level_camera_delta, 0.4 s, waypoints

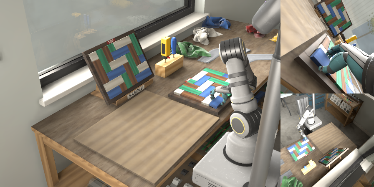R 350 919 1418, -9 96 26, -77 -23 60, 38, tips 12 14 105, 18 65 105, 4 65 106. Base. Camera 959, -2 52 85, 100 3 0

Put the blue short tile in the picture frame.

R498500501499501501511t500492500i500506500m500506500 B500500500
